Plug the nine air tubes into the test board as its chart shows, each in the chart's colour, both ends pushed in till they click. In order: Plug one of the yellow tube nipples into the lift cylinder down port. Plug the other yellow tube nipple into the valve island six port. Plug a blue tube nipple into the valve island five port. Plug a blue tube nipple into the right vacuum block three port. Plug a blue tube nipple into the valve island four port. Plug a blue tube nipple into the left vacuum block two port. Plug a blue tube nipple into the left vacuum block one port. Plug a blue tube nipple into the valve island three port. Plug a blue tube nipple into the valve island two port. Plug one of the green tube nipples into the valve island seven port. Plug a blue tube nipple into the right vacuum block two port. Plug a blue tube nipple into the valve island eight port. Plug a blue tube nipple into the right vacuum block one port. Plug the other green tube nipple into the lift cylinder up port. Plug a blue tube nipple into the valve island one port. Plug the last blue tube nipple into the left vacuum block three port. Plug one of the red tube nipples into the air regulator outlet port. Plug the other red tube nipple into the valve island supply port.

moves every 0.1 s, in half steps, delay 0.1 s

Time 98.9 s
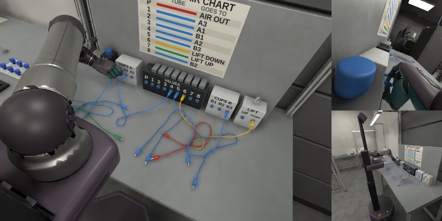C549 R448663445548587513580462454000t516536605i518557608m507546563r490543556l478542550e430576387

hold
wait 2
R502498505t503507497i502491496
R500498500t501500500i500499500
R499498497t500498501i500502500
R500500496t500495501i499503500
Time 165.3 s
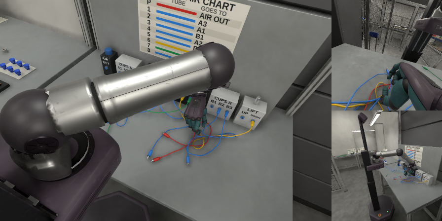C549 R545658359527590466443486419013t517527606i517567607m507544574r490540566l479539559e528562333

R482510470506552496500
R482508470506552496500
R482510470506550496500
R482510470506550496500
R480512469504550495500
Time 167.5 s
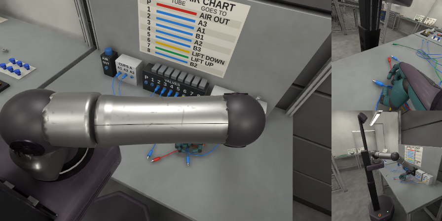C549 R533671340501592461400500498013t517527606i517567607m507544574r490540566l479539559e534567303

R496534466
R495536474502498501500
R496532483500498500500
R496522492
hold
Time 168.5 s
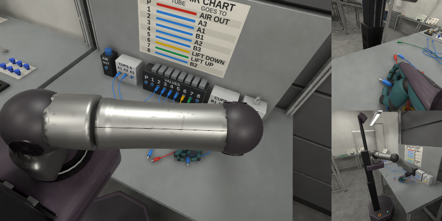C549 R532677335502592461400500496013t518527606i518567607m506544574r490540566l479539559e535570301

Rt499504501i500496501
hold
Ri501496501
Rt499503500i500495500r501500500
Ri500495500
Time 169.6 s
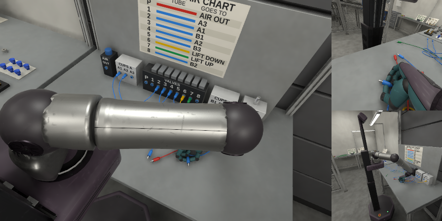C549 R532677335501592461400500496003t518533606i519557608m507544574r490541566l479539560e535570301

Rt501517491i503485491
Rt501516492m500500497r500500497l501501497
Rm500500497r499500497l501500497
Ri503485492m500500497l500500498
Rt501516492m500500497r500500497l500500498
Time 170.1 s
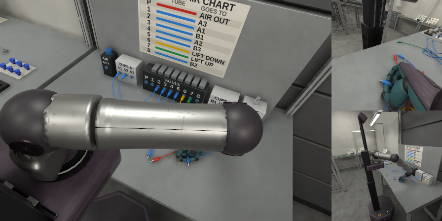C549 R532677335501592461400500496000t518535605i519556607m507544569r490540561l479539555e535571301

hold
Rm500500497r500501497l500501498
R498504499
R498502499m500500497r500501498l500501498
R498496499
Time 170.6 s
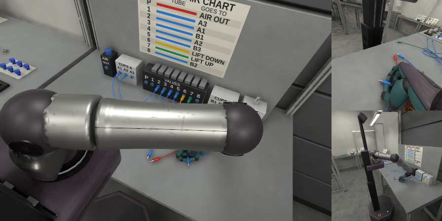C549 R532677335501592461400500496000t518535605i519556607m507544565r490541558l479540552e535570301

R499478502m500501498r500501498l500501499
R500456506501496498500
R500440511501482498500t501515492r499501499l500501499
R500436513501468496500t501511495i502490495m500500499r499501499
R498442516500458494500t501508496i502492496
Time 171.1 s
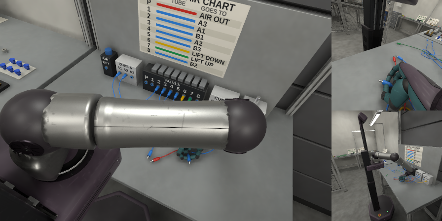C549 R533670337505592462401501489001t518535606i519556608m507545563r490543556l478542551e534565302

R499448519501454492500
R500456523501452492500e492460531
R501462526502450494500t501508496
R502468529502450494500
R504472529502450494500
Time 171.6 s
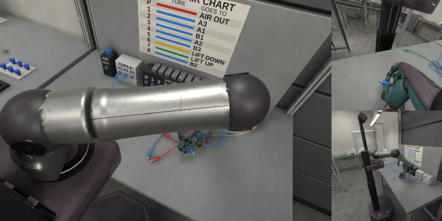C549 R534661341521592467409506458001t518534606i520556608m507545562r490543556l478542550e533556308

R503476531503450493500
R505478532505450493500
R505482532505450493500
R505484532504450495500
R505486532504450495500
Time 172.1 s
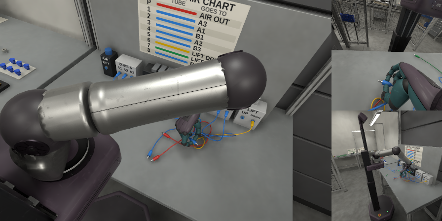C549 R536657348534592479429510431001t518534606i520556608m507545562r490543556l478542550e531551315

R505488532506450496500
R506490530506450496500
R506490530508450496500
R506492530508450496500
R506494530508450496500
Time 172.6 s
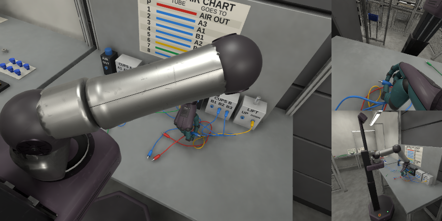C549 R537656355541591495456515412001t518534606i520556608m507545562r490543556l478542550e529547319

R505494532508450496500e495488507
R506496530508450496500
R506496530507450498500
R506496530507452498500
R508496531507452498500
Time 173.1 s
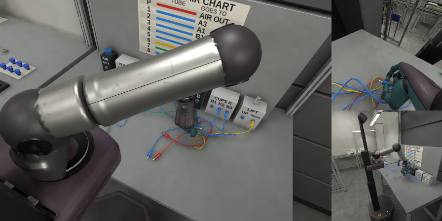C549 R539655362541590514488520403001t518534606i520556608m507545562r490543556l478542550e528544320

R508496531507450498500
R508498531507450498500
R506498530508450501500
R508498531508450501500
R508498531507450503500
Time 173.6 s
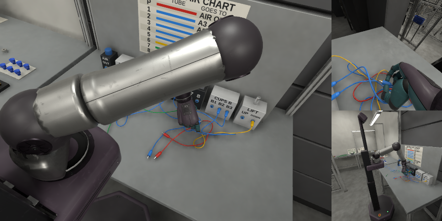C549 R540655369533589531520525405001t518534606i520556608m507545562r490543556l478542550e527541319

R507498533506450502500e500492483
R507500533506450502500e503498482
R506500534507450503500
R508500535507450503500
R507500537507450503500
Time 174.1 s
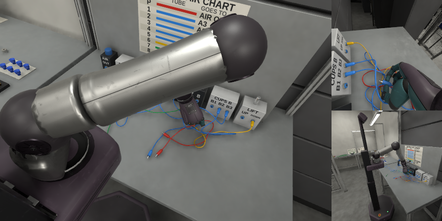C549 R542655375521588542547529417001t518534606i520556608m507545562r490543556l478542550e527539316

R507502537505450504500
R507504539505452504500
R507506539505452504500
R503512542507450505500
R501516543507450505500e509520488
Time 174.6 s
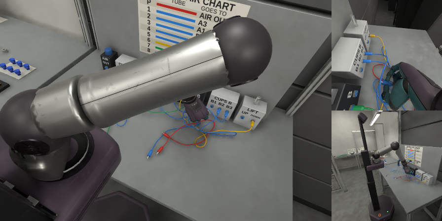C549 R543656384503587549571533438001t518534606i520556608m507545562r490543556l478542550e528540313

R496528544504452506500e511532498
R492536544504458506500t501509496i500491495
R493536547503472503500
R496530545501484503500i501492496
R500518534
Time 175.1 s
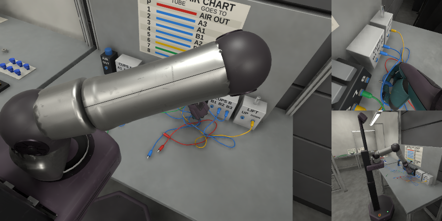C549 R541662393485585550584537461001t517534606i519556608m507545562r490543556l478542550e529546315

R501508520500498500500
hold
R498498499
hold
hold
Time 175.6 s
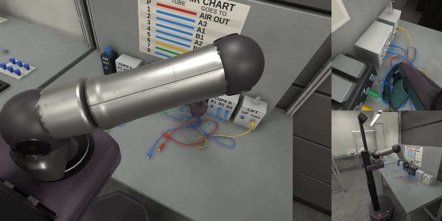C549 R542663396484585550585538462001t517534606i520556608m507545562r490543556l478542550e530547317

hold
R500498500497506501500
R499498502496512500500
R499498504495516502500
R498498506495518502500
R500498506495514502500
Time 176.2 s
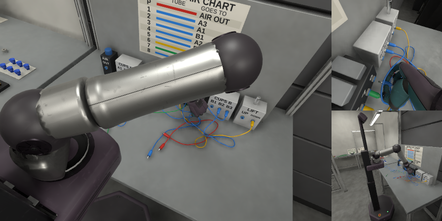C549 R542663397488586549581537454001t517534606i520556608m507545562r490543556l478542550e529547319

R502498507
R501498509
R503498510
R503498514
R504498517
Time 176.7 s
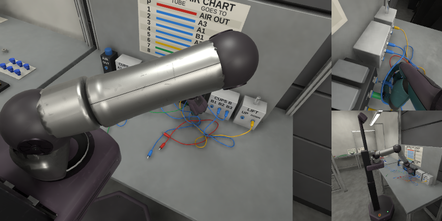C549 R543663399488587548579537452001t517534606i520556608m507545562r490543556l478542550e529548322

R504498518
R504498518
R502496522t502510495i501490494
R502496522t502512494i501488493
R502496522t502513493i501487492
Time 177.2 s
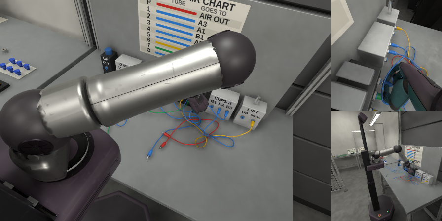C549 R544663401488587548579537451001t516535606i521556608m507545562r490543556l478542550e529549324

R502496522t503515492i501485491
Rt504516491i501484490
R498496516t504517491i502483490
hold
hold
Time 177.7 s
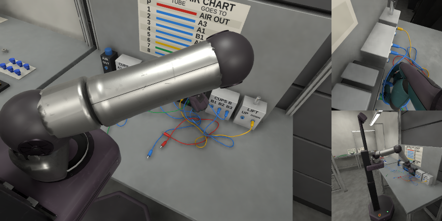C549 R544663402489587548579537451000t514536606i519556608m507545562r490543556l478542550e528550325

hold
R495498509t505514492i503485491m500500501r500500501l500500501
R494498504t504505497i501495496m500499505r500499504
R491498501t503496500i499506499m499500508r500498509l501498505
R492498499t503493502i499510500m499499510r500499506l501497507
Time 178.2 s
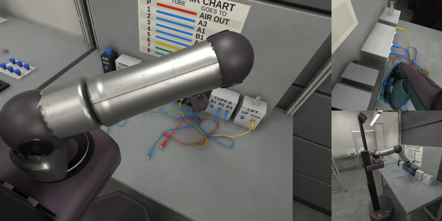C549 R544663403488587548579537452003t516534605i518560607m506544568r490541562l478540554e528549324

Rt502491503i498510501
R494494493t501491502i499508501m500499504r500500502l500499504
R493482478t501493500i500502500m500500502e501486479
R489468462500502500500e500472466
R483462449499516497500t500499499r500499502
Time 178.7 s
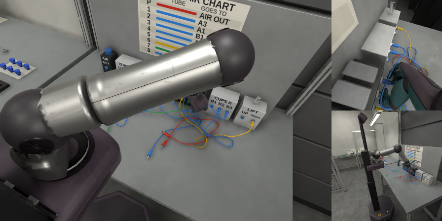C549 R543661401488587548579537452017t518524607i517568608m506543574r490541565l478539559e528547322

R479464447499532497500t499505499i500497499m500500499r500499500
R473474452498544495500t500509498i501495498m500500497r500500497l501501498
R472482455496548494500t500510497i501493497r500500497l501501497
R469488458496550494500t500498501i500501501m500500501r500500501l501500501
R470490461495552496500l500500502
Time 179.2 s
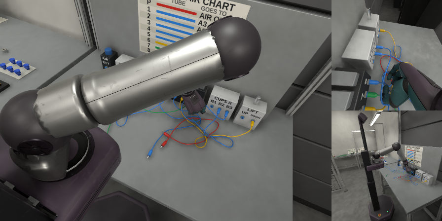C549 R538656390505588547563534430008t518531605i518564607m506543572r490540564l479539558e526541321

R468492465495552496500i499504502
R470496467495552496500r500500501
R469498469493550495500e496510526
R470498472493550495500t500499500
R470498472493552497500
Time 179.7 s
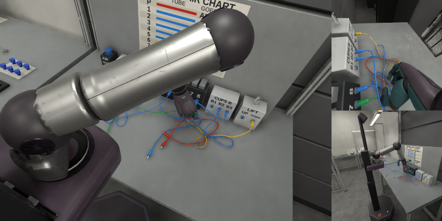C549 R533656384523589539536530412013t517527607i517567608m506543574r490540566l478539559e525542326

R472498472494552498500
R472500472494552498500
R472502472494552498500
R471502474492550499500
R472502477492550499500
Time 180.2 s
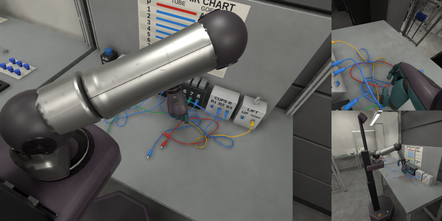C549 R529656379535590527507526404014t517527607i517567608m506543574r490540566l478539559e525544331

R472502477494550500500
R474502477494552500500
R475502476494552500500
R475504476493552502500
R475504476493552502500e510526497
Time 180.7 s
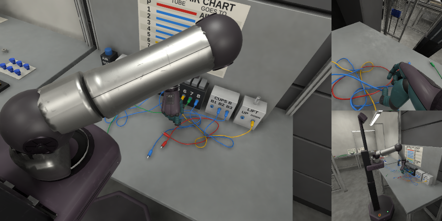C549 R524657373541591507470521407014t517526607i517567608m506543574r490540566l478539559e525547333

R475504476495552502500e508522495
R475502476495550502500e510522491
R474504477494550504500
R474502477494550504500
R474504477494552504500
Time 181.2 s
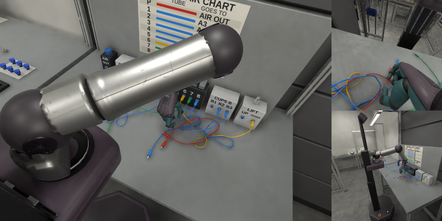C549 R520657369539592491443517420014t517526607i517567608m506543574r490540566l478539559e526551332

R475504476494552504500
R475506476494552504500
R475506476494550504500
R475506476496550505500
R475506476496550505500
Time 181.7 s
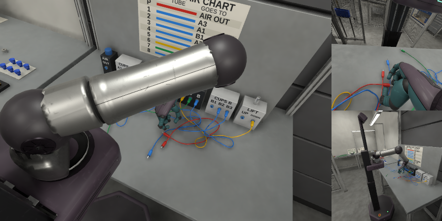C549 R515659364531592475418513444014t517526607i517567608m506543574r490540566l478539559e528554328

R476506474496552505500
R474506473498552506500
R474508473498552506500
R474508473498552506500
R474510473497550507500e515518444
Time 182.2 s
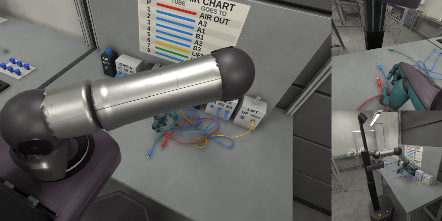C549 R509660359517592465404509475014t517526607i517567608m506543574r490540566l478539559e531556319

R473510470499550508500
R471512470499550508500
R471514468500552506500
R470516467500552506500
R470520467500552506500
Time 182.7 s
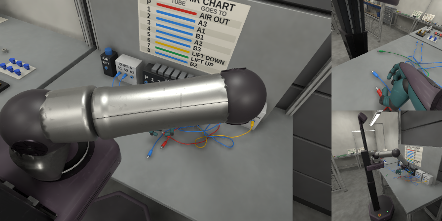C549 R503663352498592461401503513014t517526607i517567608m506543574r490540566l478539559e533558307

R470526467502550507500
R468534466502542505500
R470538467500532504500
R478530474501520503500
hold
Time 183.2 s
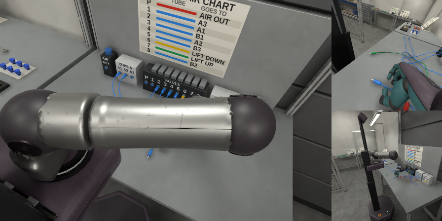C549 R497669347486592463406500535014t517526607i517567608m506543574r490540566l478539559e534562296

hold
hold
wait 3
R493508489
R489518479
R486528469
